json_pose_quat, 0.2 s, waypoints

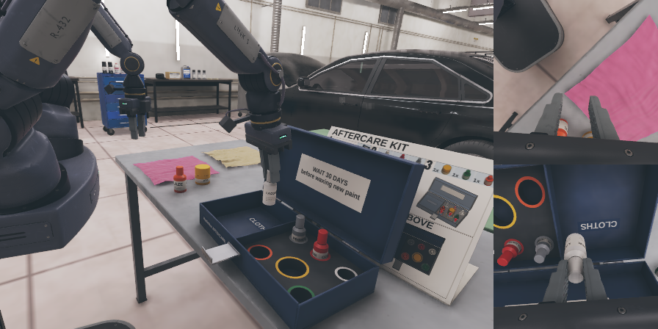R 552 -220 170, 20 3 -98, -14 99 0, 18. L 296 254 171, 0 0 -100, 60 80 0, 32. Base. Camera 247 -770 403, 38 87 -32, 92 -39 4
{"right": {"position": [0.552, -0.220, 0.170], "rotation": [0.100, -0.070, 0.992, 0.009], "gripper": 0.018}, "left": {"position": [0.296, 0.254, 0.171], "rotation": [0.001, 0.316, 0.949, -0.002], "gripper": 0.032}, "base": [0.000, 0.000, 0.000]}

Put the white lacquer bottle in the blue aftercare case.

{"right": {"position": [0.566, -0.273, 0.177], "rotation": [0.101, -0.070, 0.992, 0.007], "gripper": 0.001}, "left": {"position": [0.295, 0.254, 0.171]}}
